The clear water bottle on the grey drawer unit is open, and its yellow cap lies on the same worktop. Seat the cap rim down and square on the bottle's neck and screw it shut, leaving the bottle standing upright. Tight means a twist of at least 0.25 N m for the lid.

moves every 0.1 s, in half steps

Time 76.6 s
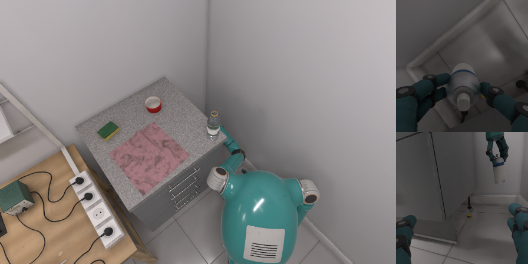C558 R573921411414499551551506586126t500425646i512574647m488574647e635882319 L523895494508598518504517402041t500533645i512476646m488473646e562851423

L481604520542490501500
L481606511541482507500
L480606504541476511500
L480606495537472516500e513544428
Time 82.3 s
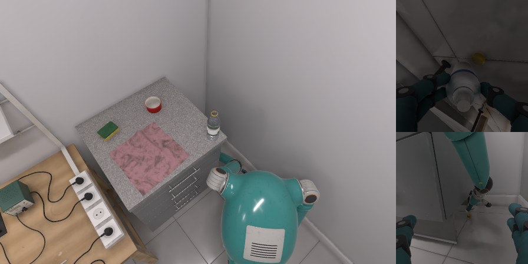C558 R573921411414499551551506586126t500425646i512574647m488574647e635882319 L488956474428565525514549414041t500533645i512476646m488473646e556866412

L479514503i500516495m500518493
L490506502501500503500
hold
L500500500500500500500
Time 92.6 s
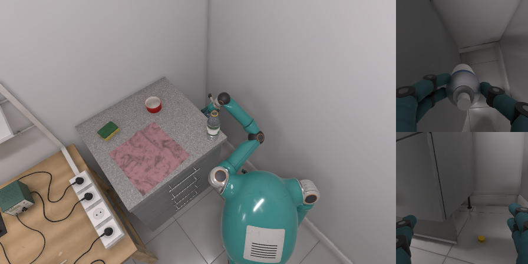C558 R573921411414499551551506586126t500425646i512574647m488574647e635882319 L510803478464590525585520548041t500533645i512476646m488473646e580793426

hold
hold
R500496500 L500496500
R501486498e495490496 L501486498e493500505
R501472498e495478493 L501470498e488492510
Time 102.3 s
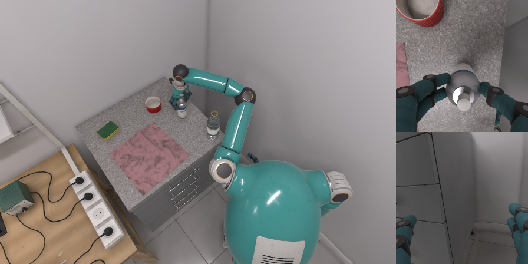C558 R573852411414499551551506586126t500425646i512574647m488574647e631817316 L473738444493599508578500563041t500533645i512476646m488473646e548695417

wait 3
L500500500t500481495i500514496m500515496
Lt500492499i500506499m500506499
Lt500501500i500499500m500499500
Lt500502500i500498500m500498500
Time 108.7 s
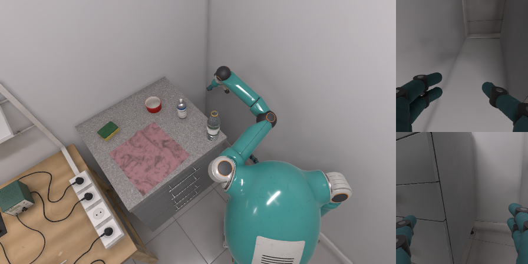C558 R573853411414499551551506586126t500425646i512574647m488574647e631818316 L521750487493587549416521450057t500538645i512464647m488464646e577725410

R501528498e501528498 L500532500e498542508
R500536500e500534500 L499538502e500548509
R500546500e498538504 L502546501e503554508
R498552499e499540506 L502552501e503558508
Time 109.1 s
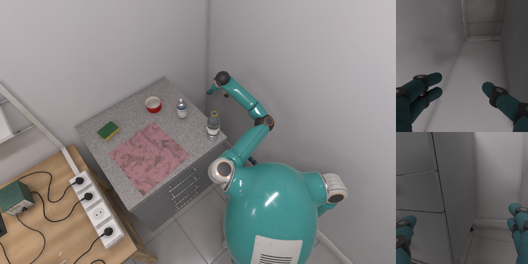C558 R573863411414499551551506586126t500425646i512574647m488574647e631825316 L521760487493587548416521450057t500538645i512464647m488464646e577736411

R498550499497500501500e500540504 L500550500e503556508
R500546500e501540503 L499548502e503554508
R502542501e499540502 L499542502e502550510
R500542500e500540500 L500542500e502550510
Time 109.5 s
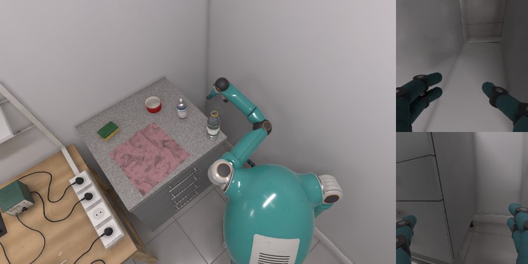C558 R573873411414500551551507586126t500425646i512574647m488574647e631834317 L521770487493587548416521450057t500538645i512464647m488464646e577748413

R500542500e500540500 L500542500e502550510
R500540500e500540500 L500540500e502548510
R500542500e500540500 L500542500e504548511
R500542500e501542498 L500542500e504548511
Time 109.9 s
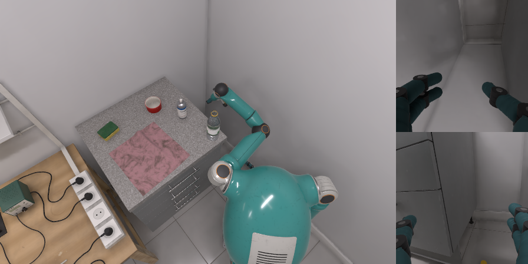C558 R572883411414500551551507586126t500425646i512574647m488574647e631843317 L521780487493587548416521450057t500538645i512464647m488464646e578759415

R500542500e501544498 L501542503e503550513
R500544500e500544500 L499544502e503552513
R500542500e501542498 L500542500e503550513
R500542500e503542499 L500542500e503552513
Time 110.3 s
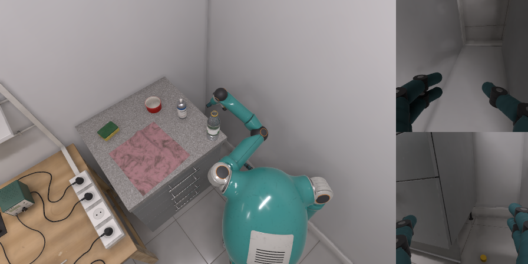C558 R572892411414500551551507586126t500425646i512574647m488574647e631853317 L521789487493587548416521450057t500538645i512464647m488464646e579770418

R500540500e505542498 L500540500e502550514
R499540502e509544500 L500540500e502548514
R500540500e511544501 L500540500e502548514
R500540500e513542502 L500540500e502550514
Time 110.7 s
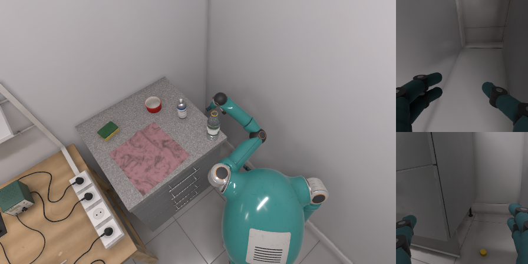C558 R572901411414500551551507586126t500425646i512574647m488574647e633862317 L521798487493587548416521450057t500538645i512464647m488464646e580781421

R500538500e513540502 L498538499e503546513
R501536503e508540502 L500536500e503544513
R501538503e504540502 L500536500e503546513
R499538502e502538501 L499536497e501546512
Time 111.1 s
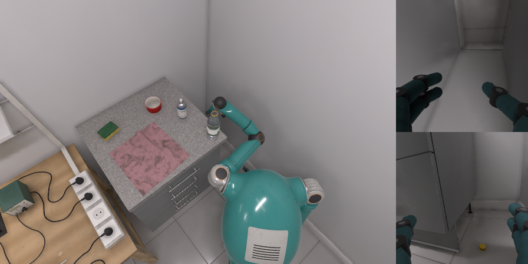C558 R573910411414500551551507586126t500425646i512574647m488574647e635871318 L521806487493587549416521450057t500538645i512464647m488464646e580791423

R500538500503500499500e501536503 L499536497e502544510
R500538500e500534504 L500536500e502544510
R500538500e498532504 L500536500e501542507
R499532502e498530504 L501534498e501540507
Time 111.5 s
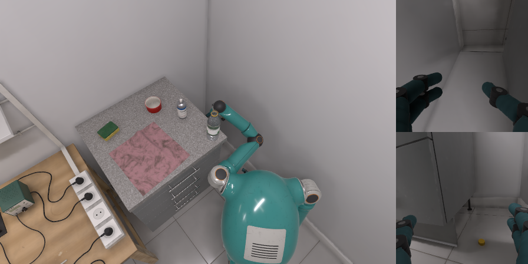C558 R573918411414499551551506586126t500425646i512574647m488574647e635879318 L521814487493587549416521450057t500538645i512464647m488464646e580801425

R500526500e500526500 L501526498e499534506
R500520500e500518500 L500518500e498526504
R500512500 L498510499e498518504
Le500506500
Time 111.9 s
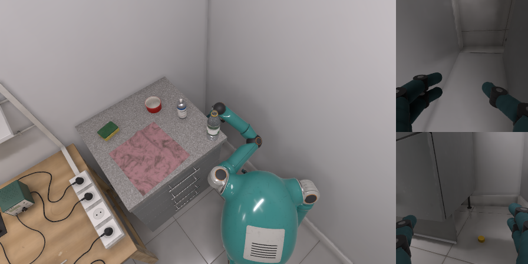C558 R573921411414499551551506586126t500425646i512574647m488574647e635883319 L521817487493587548416521450057t500538645i512464647m488464646e580807427

L500502500
hold
hold
hold
L499504502
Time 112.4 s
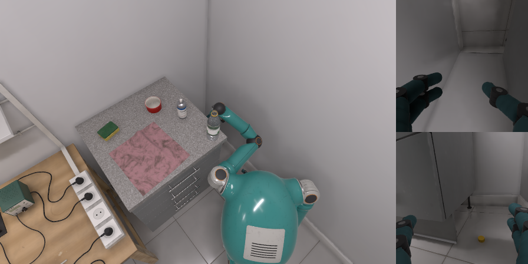C558 R573921411414499551551506586126t500425646i512574647m488574647e635882319 L521817487493587548416521450057t500538645i512464647m488464646e580807426

L496520507498498499500
L493548519494494499500
L489582528489488499500e495530502
L486616533485484499500e496534500
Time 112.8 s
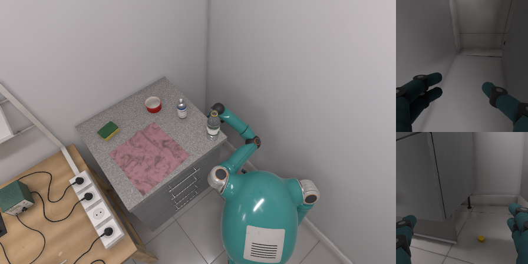C558 R573921411414499551551506586126t500425646i512574647m488574647e635882319 L519828490491589544418519445057t500538645i512464647m488464646e579811427

L486648533481482497500e491550500
L486680529480478495500e487560500
L490708515480474495500e487566494
L499728497481472493500e485572490
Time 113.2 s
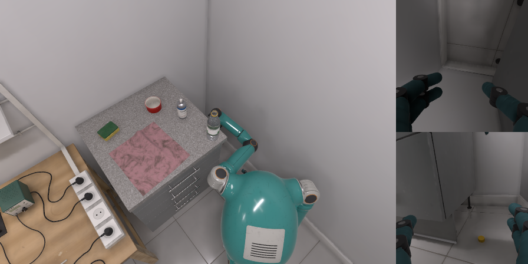C558 R573921411414499551551506586126t500425646i512574647m488574647e635883319 L516860495488595530427513432057t500538645i512464647m488464646e577823427

L507742472481468489500e483576485
L516748450484466488500e483574480
L525740427484464488500e486568475
L533722409486462487500e484566474
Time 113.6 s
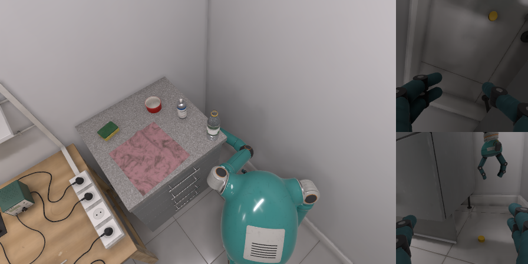C558 R573921411414500551551506586126t500425646i512574647m488574647e635882319 L519918484491599512450506414057t500538645i512464647m488464646e573839423

L537698398488462488500e485560471
L538668396490462488500e487552471
L538634405492466489500e490542475
L533602418493472492500e491534478
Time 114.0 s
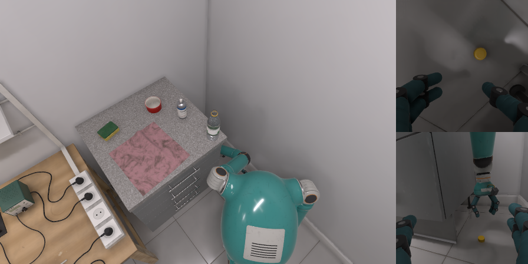C558 R573921411414499551551506586126t500425646i512574647m488574647e635883319 L528956462498600503476502403057t500538645i512464647m488464646e569850418

L524570438495480496500e495522484
L514540462497488496500
L507516486498494499500
L501504498
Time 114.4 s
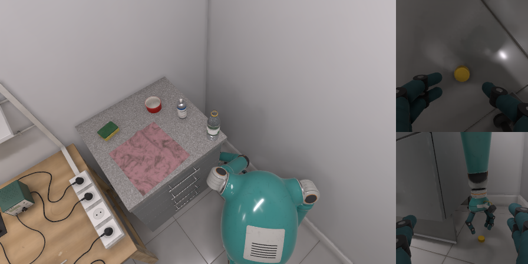C558 R573921411414499551551506586126t500425646i512574647m488574647e635883319 L531966453500600500487500401057t500538645i512464647m488464646e568854415

hold
hold
hold
hold
L501514498t500495500i500505500m500505500
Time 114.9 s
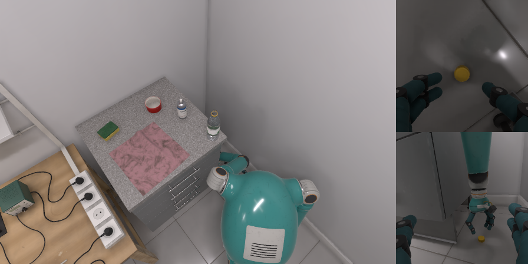C558 R573921411414499551551506586126t500425646i512574647m488574647e635883319 L531966453500600500487500401057t500538645i512464647m488464646e568854415

L504528497
L502536496t500495500i500505500
L501538498t500495500i500505500m500504500
L501534498501500498500t500495500i500505500m500504500
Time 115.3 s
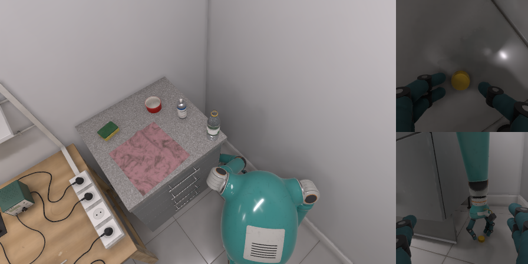C558 R573921411414499551551506586126t500425646i512574647m488574647e635883319 L532974453500600500487500401045t500531645i512470647m488469646e564858415

L503528499t500495500i500505500m500504500
L500520500t500495500i500505500m500504500
L500512500t500495500i500505500m500504500
L500506500t500495500i500505500m500504500
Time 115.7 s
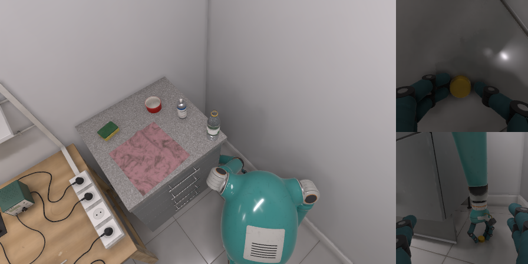C558 R573921411414499551551506586126t500425646i512574647m488574647e635883319 L532978453500600500487500401034t500526645i512476647m488474646e561861414

Lt500496500i500505500m500504500
Lt500495500i500505500m500504500
Lt500495500i500505500m500504500
Lt500495500i500505500m500504500
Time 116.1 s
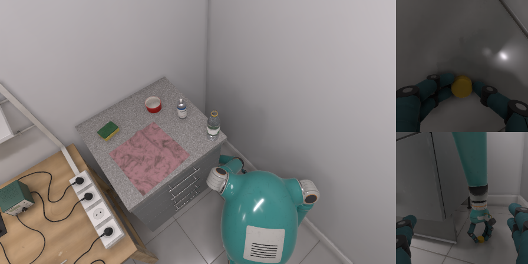C558 R573921411414499551551506586126t500425646i512574647m488574647e635883319 L532978452500600500487500401027t500524646i512481647m488478646e561861415

Lt500494500i500505500m500504501
Lt500498499i500505500m500504500
Lt500496499i500502500m500501500
Lt500491497i500504498m500504498
L500502500t500485495i500507497m500507497
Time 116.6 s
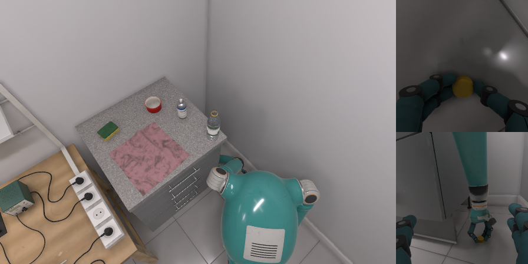C558 R573921411414499551551506586126t500425646i512574647m488574647e635883319 L532978453500600500487500401024t500524646i512484647m488481646e561861415

Lt500484494i500509496m500508497
Lt500488496i500508497
Lt500491498i500506498m500507498
L500500500
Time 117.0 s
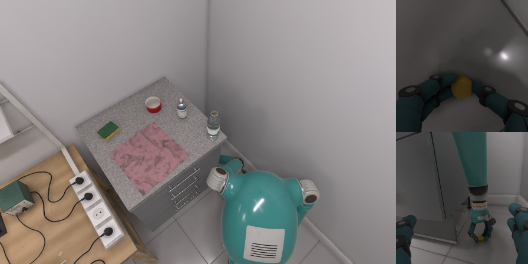C558 R573921411414499551551506586126t500425646i512574647m488574647e635883319 L532978453500600500487500401023t500522645i512484646m488480646e561861414

hold
L500500500t500491497
L500494500
L500488500
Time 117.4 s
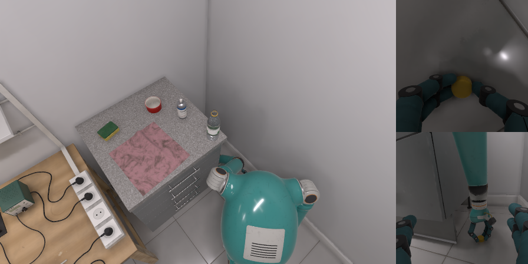C558 R573921411414499551551506586126t500425646i512574647m488574647e635883319 L532977453500600500487500401023t500522646i512484646m488480646e561861415

L498476504
L494466508
L489460513
L487458514
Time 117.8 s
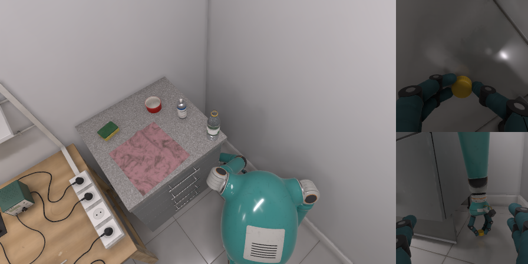C558 R573921411414499551551506586126t500425646i512574647m488574647e635883319 L530970454501600500487500401023t500522646i512484646m488480646e565857416

L491466513
L493478510
L496490505
hold
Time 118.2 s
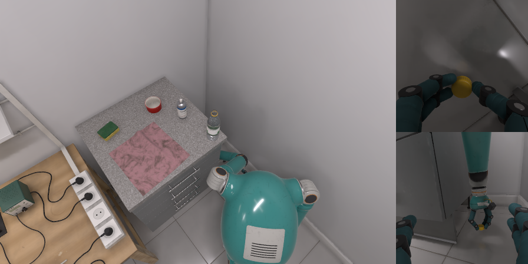C558 R573921411414499551551506586126t500425646i512574647m488574647e635883319 L529965456501600500487500401023t500522646i512484646m488480646e566854417

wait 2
L497492505
L489474517503498499500
L480446537505496498500
L472416553507494499500e509472518
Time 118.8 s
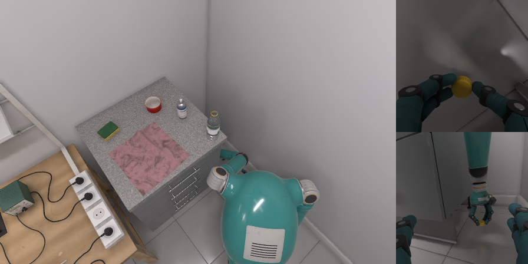C558 R573921411414499551551506586126t500425646i512574647m488574647e635883319 L527959460501600502488502401023t500522646i512484646m488480646e567851419

L463382566508492497500e511466519
L459348574511488496500e514450527
L459314578513480495500t500490497i500507498m500508498e516438530
L466286570516474495500t500489496i500508497m500509497e521430526
